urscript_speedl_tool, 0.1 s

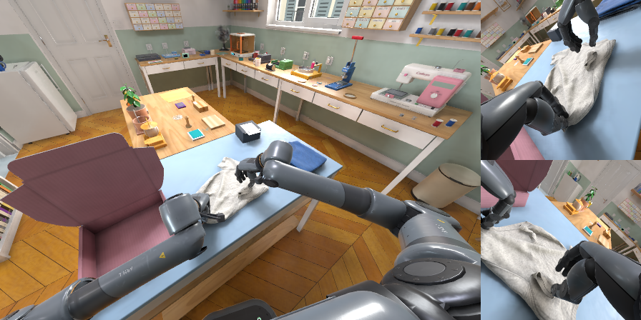R 23 505 414, -1 100 0, -75 -1 66, 25, tips 16 26 123, 25 67 124, 6 67 124, -14 67 121. L -122 530 278, 2 100 -6, 6 -6 -100, 0, tips 16 -38 124, 24 -51 125, 6 -51 126, -13 -48 121. Base. Head -14 43. Camera 580, 0 68 73, 100 0 0

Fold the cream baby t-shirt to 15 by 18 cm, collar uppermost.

speedl(in_tool([0.031, 0.000, 0.069, 0.00, 0.00, 0.00]), a=5) # right
rq_move(190) # right
set_thumb([0.000, 0.000, 0.000]) # right
set_index([0.000, 0.000, 0.000]) # right
set_middle([0.000, 0.000, 0.000]) # right
set_ring([0.000, 0.000, 0.000]) # right
speedl(in_tool([0.000, 0.000, 0.000, 0.00, 0.00, 0.00]), a=5) # left
rq_move(255) # left
set_thumb([0.000, 0.000, 0.000]) # left
set_index([0.000, 0.000, 0.000]) # left
set_middle([0.000, 0.000, 0.000]) # left
set_ring([0.000, 0.000, 0.000]) # left
set_base([0.000, 0.000, 0.00])
set_head([0.00, 0.00])
